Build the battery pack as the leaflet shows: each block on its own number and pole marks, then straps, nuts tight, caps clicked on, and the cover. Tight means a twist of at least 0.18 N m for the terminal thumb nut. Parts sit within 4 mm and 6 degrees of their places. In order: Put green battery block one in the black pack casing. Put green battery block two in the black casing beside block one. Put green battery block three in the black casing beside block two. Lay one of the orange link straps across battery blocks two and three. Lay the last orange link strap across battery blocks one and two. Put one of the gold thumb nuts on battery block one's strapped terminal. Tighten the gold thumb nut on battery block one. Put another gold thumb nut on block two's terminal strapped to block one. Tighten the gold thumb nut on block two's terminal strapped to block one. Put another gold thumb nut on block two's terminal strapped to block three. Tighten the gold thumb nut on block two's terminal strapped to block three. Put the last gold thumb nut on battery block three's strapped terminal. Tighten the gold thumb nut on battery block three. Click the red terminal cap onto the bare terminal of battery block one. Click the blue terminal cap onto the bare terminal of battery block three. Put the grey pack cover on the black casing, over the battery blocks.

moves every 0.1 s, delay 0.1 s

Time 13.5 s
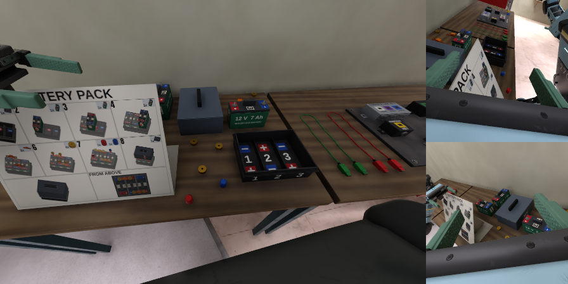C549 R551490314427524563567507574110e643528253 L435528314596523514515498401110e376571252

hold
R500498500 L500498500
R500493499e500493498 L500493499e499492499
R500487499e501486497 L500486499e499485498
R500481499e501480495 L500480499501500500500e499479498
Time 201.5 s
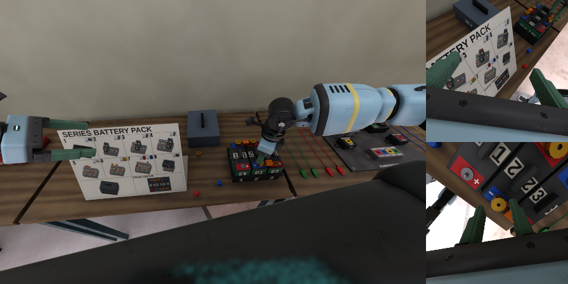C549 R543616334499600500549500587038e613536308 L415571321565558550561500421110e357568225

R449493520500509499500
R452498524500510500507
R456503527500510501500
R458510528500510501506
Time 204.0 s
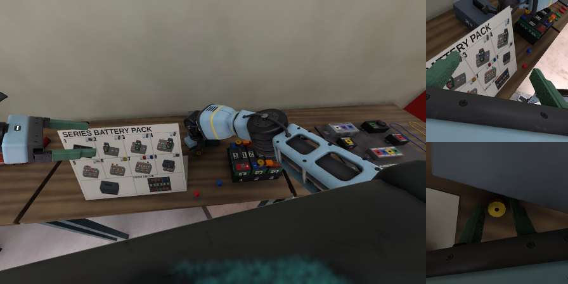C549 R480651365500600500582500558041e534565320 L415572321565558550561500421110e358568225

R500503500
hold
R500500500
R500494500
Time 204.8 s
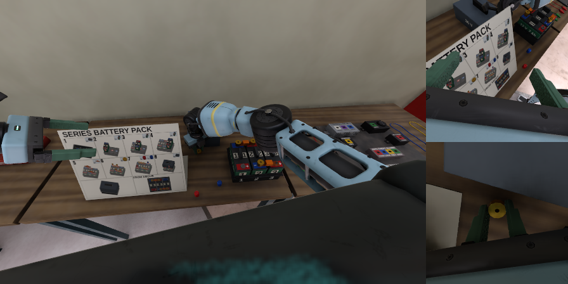C549 R480646366500600500582500558026e536561322 L415572321565557550561500421110e358568225

hold
hold
hold
R510490497500492500500
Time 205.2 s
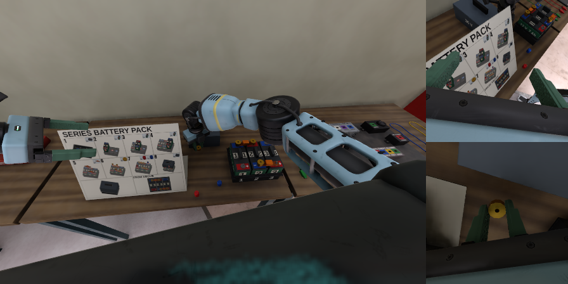C549 R480640365500600500582500557026e538558323 L415572321565558550561500421110e358568225

R521480493500484500500
R527476492500482500500
R527478490500482500500
R526479490500481500500
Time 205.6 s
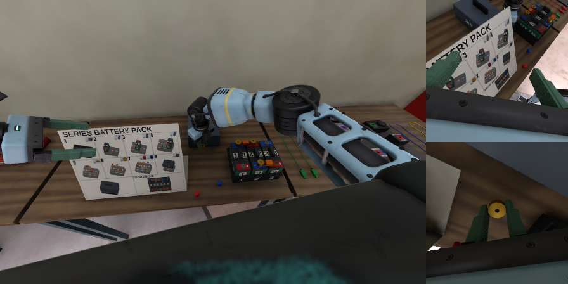C549 R487634363500600500570500571026e549551326 L415572321565557550561500421110e357568225

R527480490500481499500
R528481490500482499500
R529482490499482500500
R529484490499482500500
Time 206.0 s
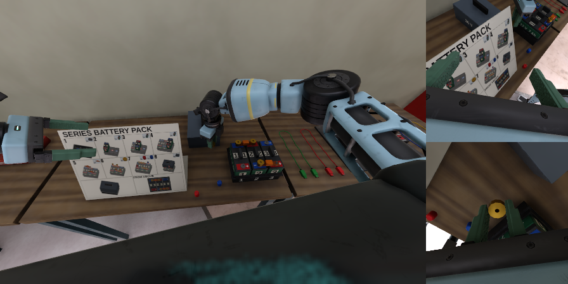C549 R499625359500600501547499588026e565544327 L415572321565557550561500421110e358568225

R529484489500482500500e531485495
R530486489500482499500
R530487489500482499500
R531490489499482499500
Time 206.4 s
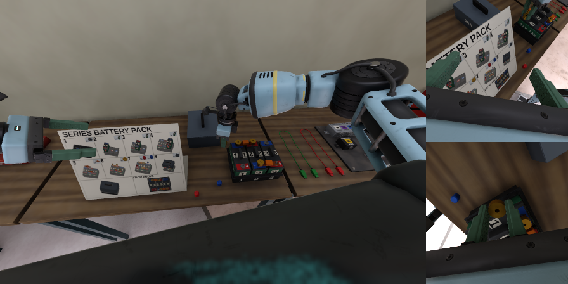C549 R512618354500600501521499598026e579538325 L415572321565557550561500421110e358568225

R532490489499482500500
R533492488500482500500
R533494488500481500500
R532496488500482499500
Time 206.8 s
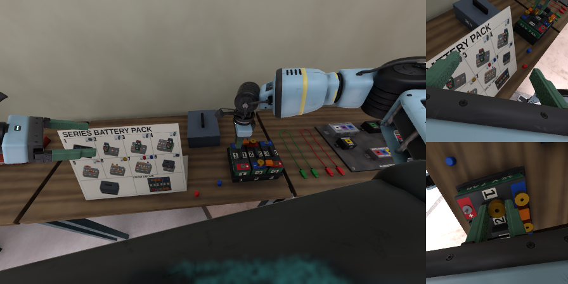C549 R526613349500600500493500600026e594535320 L415572321565557550561500421110e358568225

R532498489500482499500
R533500489500482499500e529499482
R533502488499482500500e528499481
R533504488499482500500
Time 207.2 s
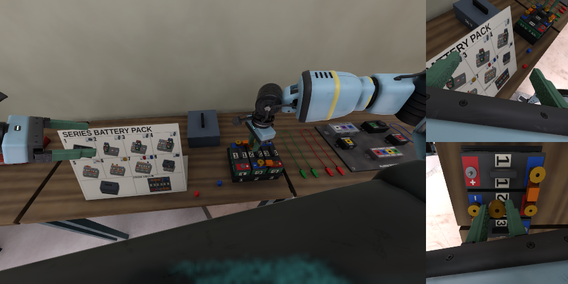C549 R540612344500600501466499594026e607535312 L415572321565557550561500421110e358568225

R533506488500482499500
R532507489500482499500
R531509489500482500500
R529510490500483500500
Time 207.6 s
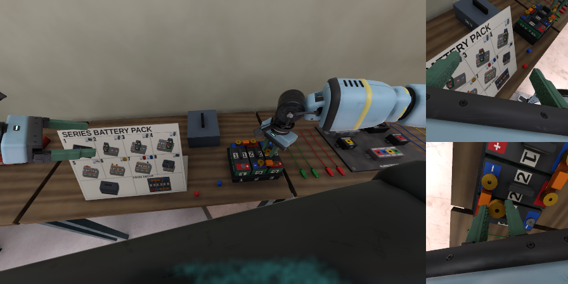C549 R554614338500600500442500581026e619537302 L415572321565557550561500421110e357568225

R525509491500485499500
R514506494500491499500
hold
hold
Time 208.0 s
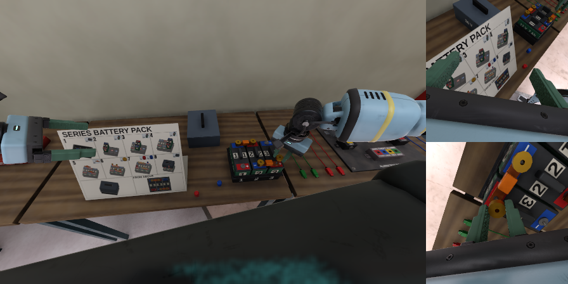C549 R564618334500600500426500568026e626540295 L415572321565558550561500421110e357568225

hold
R500505500
R500510500
R500510500
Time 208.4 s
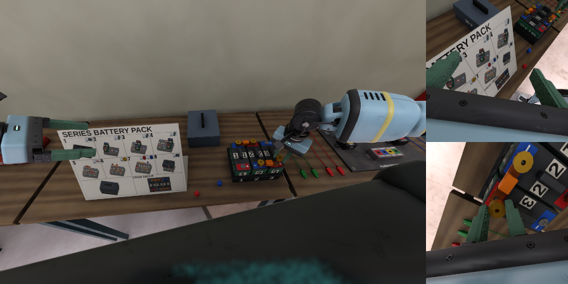C549 R564619334500600500426500567026e626540295 L415572321565558550561500421110e358568225

R499506501
R500503501
R501502501
R501503501
